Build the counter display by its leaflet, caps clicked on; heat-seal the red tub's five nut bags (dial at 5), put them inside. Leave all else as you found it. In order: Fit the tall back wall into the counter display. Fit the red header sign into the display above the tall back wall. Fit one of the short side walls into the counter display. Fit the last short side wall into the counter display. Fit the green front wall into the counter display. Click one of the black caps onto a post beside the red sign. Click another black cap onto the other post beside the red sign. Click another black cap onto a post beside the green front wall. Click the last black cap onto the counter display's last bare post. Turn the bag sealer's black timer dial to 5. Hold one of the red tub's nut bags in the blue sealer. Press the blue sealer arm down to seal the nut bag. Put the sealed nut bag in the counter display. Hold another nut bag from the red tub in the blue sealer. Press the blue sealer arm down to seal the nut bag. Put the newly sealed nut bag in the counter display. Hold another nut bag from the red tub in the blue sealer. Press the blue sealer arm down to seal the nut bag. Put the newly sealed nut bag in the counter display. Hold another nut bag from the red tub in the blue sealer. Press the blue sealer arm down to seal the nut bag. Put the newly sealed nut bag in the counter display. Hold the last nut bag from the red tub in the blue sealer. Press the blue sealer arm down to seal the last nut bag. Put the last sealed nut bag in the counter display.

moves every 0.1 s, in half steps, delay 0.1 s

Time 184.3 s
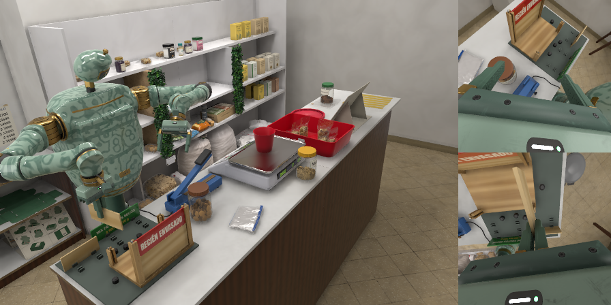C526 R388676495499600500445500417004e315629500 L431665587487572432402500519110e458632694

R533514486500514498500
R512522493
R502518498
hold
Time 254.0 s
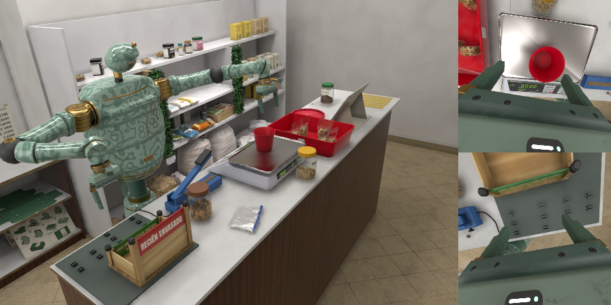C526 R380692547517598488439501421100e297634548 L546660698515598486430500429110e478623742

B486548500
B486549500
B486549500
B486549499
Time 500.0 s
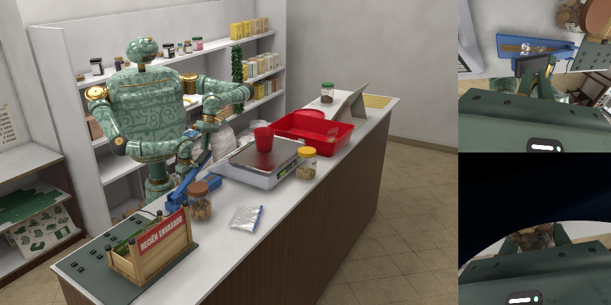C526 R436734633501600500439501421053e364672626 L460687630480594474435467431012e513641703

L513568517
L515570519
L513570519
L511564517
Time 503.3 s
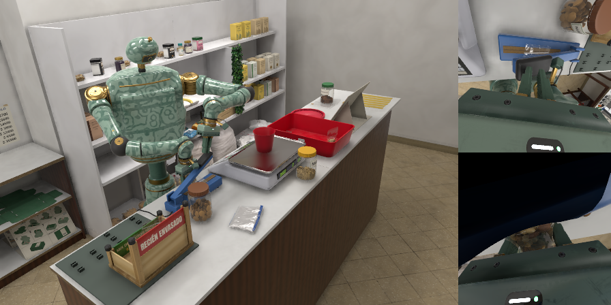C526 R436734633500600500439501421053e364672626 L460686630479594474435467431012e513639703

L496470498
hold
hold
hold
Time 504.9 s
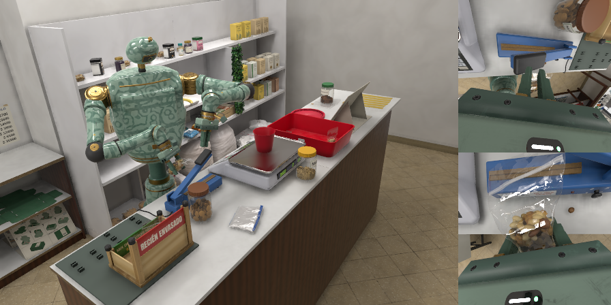C526 R427714638549584478458501409053e334674616 L460680629480595474435468431012e513637701

R511462489490478471500
R511466491494478470500 L500494500
R510470493498478468500 L500472500
R512470493498478468500 L498444500500500500503
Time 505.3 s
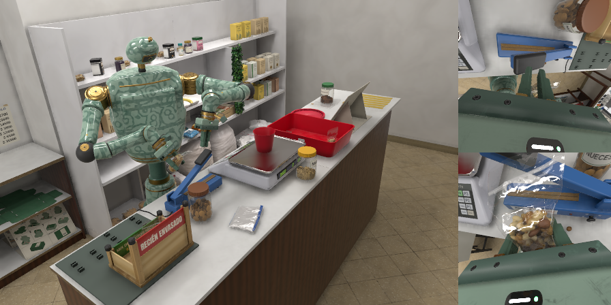C526 R429706635569570483473503404053e323673615 L460680629480595474435468431012e513636701

R513472491498478468500 L490424501500502500500
R513472491500478468500 L480418499502506498515
R515470491500476468500 L472434498506516492500
R515470489500476468500 L466456498511524487516
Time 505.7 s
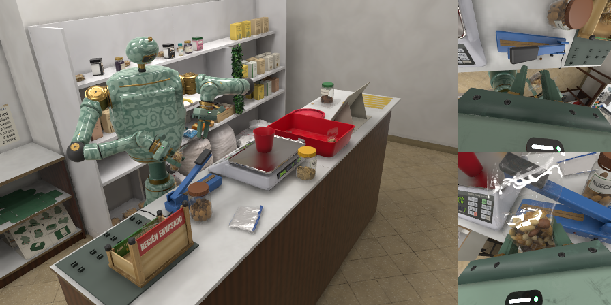C526 R433699633587549497493507400053e315671615 L456663629481595477431470434030e511627696

R515470487500478468500 L462472500513530483500
R515470489500478468500 L458476500513532483515
R513470491500478468500 L454476499511530485500e459468442
R513468491500478468500 L452476497511530485515e455466443
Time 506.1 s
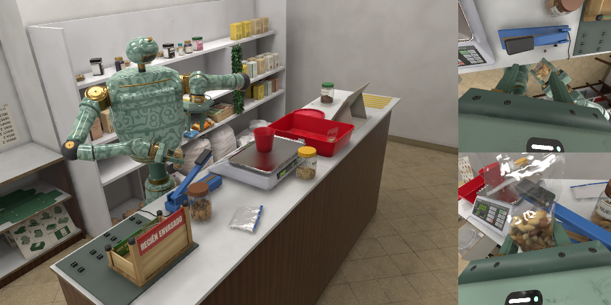C526 R436694631595531510508506401053e312667613 L449658629488598488417483447061e504619684

R513470491500478468500 L452476497511530485500e451466445
R513470491500478468500 L454478497511530485508
R508474492499482474500 L464482498509524486500
R506482496499486482500 L476486499507516490500
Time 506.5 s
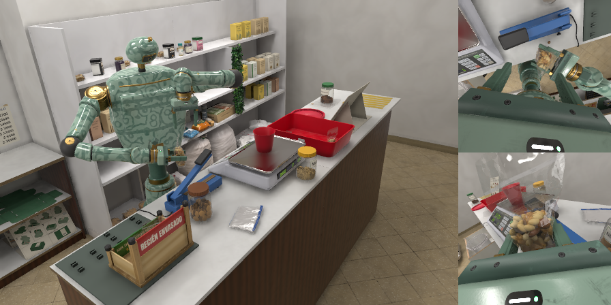C526 R438688628596509525525502403053e316662610 L439653628497600497406497466084e494612674

R504490500 L488492501504508496500
hold
hold
hold
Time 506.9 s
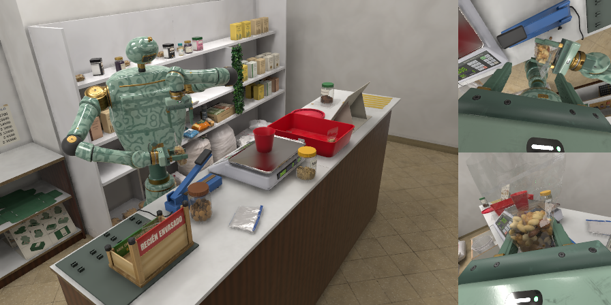C526 R439686628596504529529500404053e317661610 L437652628500600500404500471084e492610673

hold
hold
hold
hold
hold
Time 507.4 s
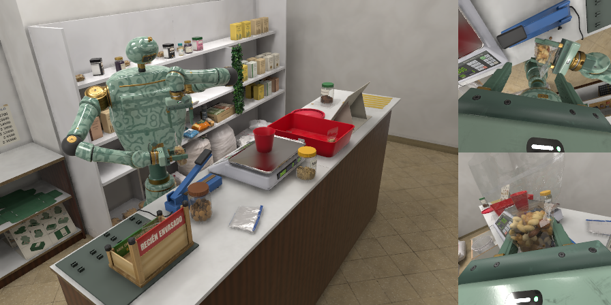C526 R439686628596504529529500404053e317661610 L437652628500600500404500471084e492610673

L486522497
L474546495
L472560492
L476562493
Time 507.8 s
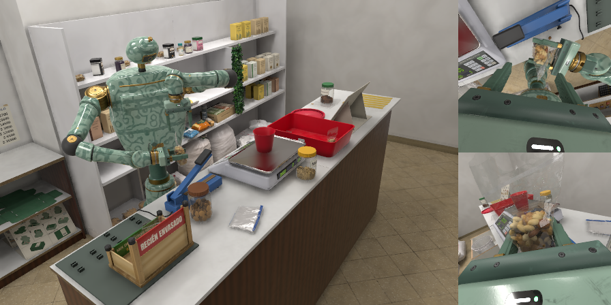C526 R439686628596504529529500404053e317661610 L434658627500600500404500471084e490615669

L486556497e495546486
L492546502498500500460
L496526502498500500460
L498508500500500500460
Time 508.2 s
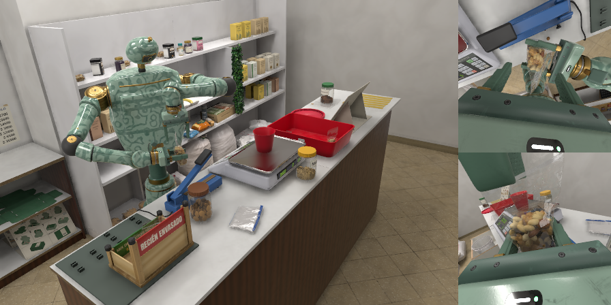C526 R439686628596504529529500404053e317661610 L431669626500600500404500471061e489622667

L498498500500500500460
L500498500500500500464
hold
hold
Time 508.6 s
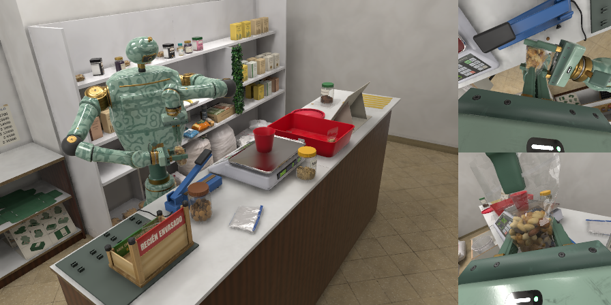C526 R439686628596504529529500404053e317661610 L431669626500600500404500471002e489622667

hold
R500498500500500498540
R500498500500500498540
R498500502500500500539
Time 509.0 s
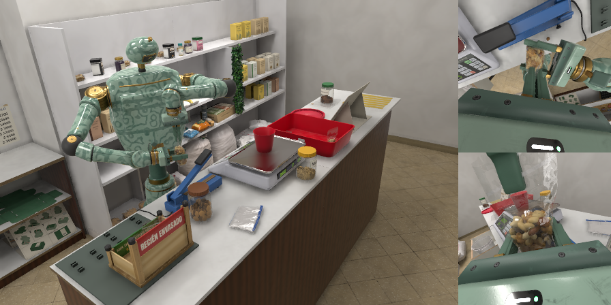C526 R439686628596503529529500404077e317661610 L431670626500600500404500470002e489622667

R498500502
hold
hold
hold
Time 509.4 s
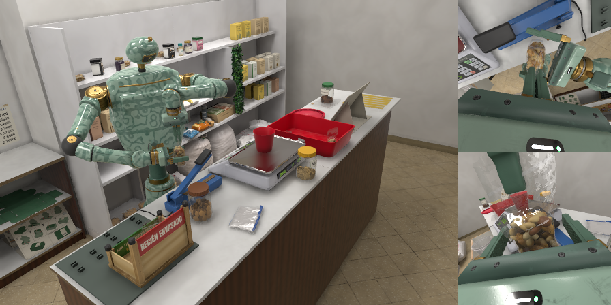C526 R439686628596504529529500404100e317661610 L431670626500600500404500470002e489622667

R486500497
R463502490
R437502482
R419502475
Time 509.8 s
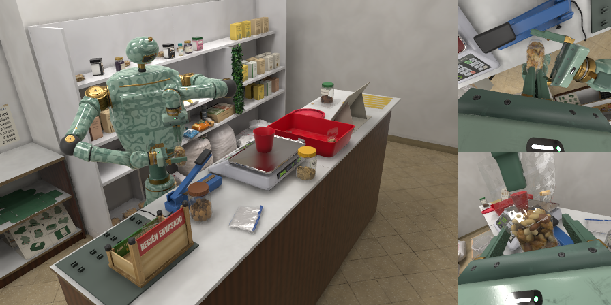C526 R432687626596504528529500404100e310659610 L431670626500600500404500470002e489622667

R423504478
R441504483500498500500
R466502492
R488500497
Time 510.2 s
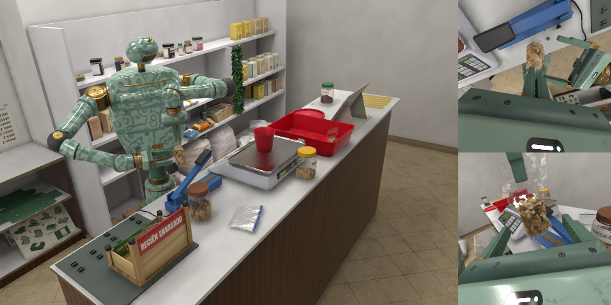C526 R419687622596504529529500404100e300655611 L431670626500600500404500470002e489622667

hold
hold
hold
hold
